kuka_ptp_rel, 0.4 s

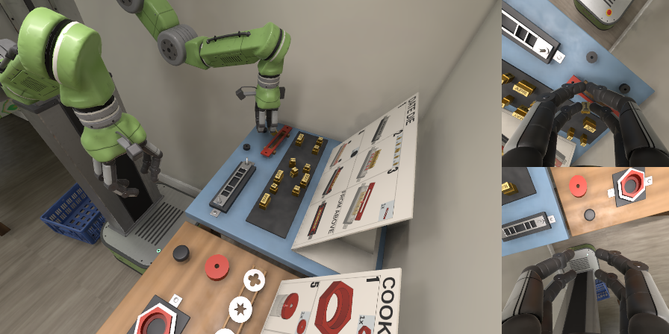R joints 4 -36 77 73 122 148 -139, 425 -211 192, 4 3 -100, -24 -97 -4, 30, tips 18 -23 147, 18 22 146, -18 22 146, -18 -23 147. L joints -2 12 19 77 52 -138 -1, 535 184 101, -1 0 -100, -57 82 0, 0, tips 18 7 146, 18 -6 146, -18 -12 147, -18 15 147. Torso joints 840. Base. Camera 767 -396 566, -30 62 -72, 89 45 2

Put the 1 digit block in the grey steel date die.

R: PTP_REL {A1 0.01, A2 0.13, A3 -0.77, A4 0.40, A5 0.46, A6 -0.57, A7 0.44}
R: GRIP(29.9)
L: PTP_REL {A1 -3.52, A2 1.36, A3 -0.38, A4 -2.28, A5 1.12, A6 1.78, A7 35.31}
SET_torso({t1 3.1})
